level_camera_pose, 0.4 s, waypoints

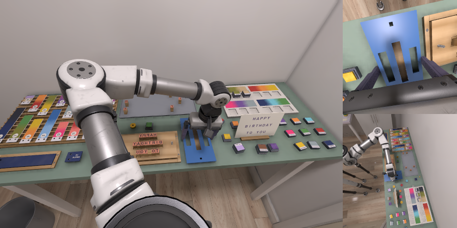R 107 546 371, -15 99 -1, -98 -15 -9, 110. Base. Head -13 48. Camera 571, 0 74 67, 100 0 0
R527636343485599499402485491110 B500500500 E500500

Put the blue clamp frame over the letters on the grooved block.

R525637342485599499402485492110 B499500500 E499498
